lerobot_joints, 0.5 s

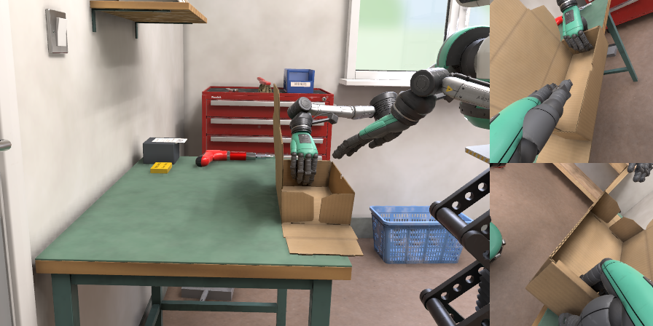R joints 52 36 -46 82 87 -81 -69, 507 -135 804, 1 0 -100, -13 99 -1, 3, tips 15 37 124, 19 56 125, 5 55 126, -12 54 120, -27 54 109. L joints 5 70 0 136 78 -65 -6, 385 207 917, 0 0 -100, -66 75 0, 29, tips 56 -104 74, 27 -143 97, 4 -153 102, -17 -145 97, -40 -122 85. Torso joints 234. Base. Camera 624 1189 1152, 5 -97 -22, -100 -6 2
{"right_j1.pos": 52.1, "right_j2.pos": 36.4, "right_j3.pos": -46.4, "right_j4.pos": 81.7, "right_j5.pos": 87.3, "right_j6.pos": -81.0, "right_j7.pos": -69.4, "right_grip.pos": 3, "right_thumb_x.pos": 15.1, "right_thumb_y.pos": 36.9, "right_thumb_z.pos": 124.1, "right_index_x.pos": 19.2, "right_index_y.pos": 55.6, "right_index_z.pos": 124.5, "right_middle_x.pos": 5.0, "right_middle_y.pos": 54.6, "right_middle_z.pos": 125.9, "right_ring_x.pos": -11.7, "right_ring_y.pos": 53.8, "right_ring_z.pos": 120.2, "right_little_x.pos": -27.3, "right_little_y.pos": 54.4, "right_little_z.pos": 108.6, "left_j1.pos": 5.1, "left_j2.pos": 70.4, "left_j3.pos": 0.2, "left_j4.pos": 135.8, "left_j5.pos": 77.7, "left_j6.pos": -65.5, "left_j7.pos": -5.9, "left_grip.pos": 31, "left_thumb_x.pos": 55.9, "left_thumb_y.pos": -103.6, "left_thumb_z.pos": 74.0, "left_index_x.pos": 27.0, "left_index_y.pos": -143.3, "left_index_z.pos": 97.1, "left_middle_x.pos": 3.9, "left_middle_y.pos": -153.0, "left_middle_z.pos": 102.1, "left_ring_x.pos": -17.5, "left_ring_y.pos": -145.0, "left_ring_z.pos": 97.3, "left_little_x.pos": -39.8, "left_little_y.pos": -122.5, "left_little_z.pos": 84.8, "t1.pos": 233.7, "forward.pos": 0.0, "left.pos": 0.0, "turn_left.pos": 0.0}

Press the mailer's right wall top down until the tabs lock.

{"right_j1.pos": 52.4, "right_j2.pos": 36.2, "right_j3.pos": -46.5, "right_j4.pos": 82.1, "right_j5.pos": 87.2, "right_j6.pos": -81.1, "right_j7.pos": -68.8, "right_grip.pos": 10, "right_thumb_x.pos": 14.6, "right_thumb_y.pos": 33.4, "right_thumb_z.pos": 123.9, "right_index_x.pos": 18.9, "right_index_y.pos": 59.4, "right_index_z.pos": 124.0, "right_middle_x.pos": 5.0, "right_middle_y.pos": 58.3, "right_middle_z.pos": 125.3, "right_ring_x.pos": -11.8, "right_ring_y.pos": 56.5, "right_ring_z.pos": 120.5, "right_little_x.pos": -27.3, "right_little_y.pos": 57.9, "right_little_z.pos": 108.6, "left_j1.pos": -21.4, "left_j2.pos": 51.5, "left_j3.pos": 23.4, "left_j4.pos": 127.7, "left_j5.pos": 81.1, "left_j6.pos": -64.7, "left_j7.pos": -36.0, "left_grip.pos": 30, "left_thumb_x.pos": 54.3, "left_thumb_y.pos": -104.5, "left_thumb_z.pos": 74.0, "left_index_x.pos": 27.1, "left_index_y.pos": -143.4, "left_index_z.pos": 96.9, "left_middle_x.pos": 3.9, "left_middle_y.pos": -153.1, "left_middle_z.pos": 102.0, "left_ring_x.pos": -17.4, "left_ring_y.pos": -144.7, "left_ring_z.pos": 97.5, "left_little_x.pos": -39.8, "left_little_y.pos": -122.3, "left_little_z.pos": 85.4, "t1.pos": 233.3, "forward.pos": 0.1, "left.pos": 0.0, "turn_left.pos": 0.0}
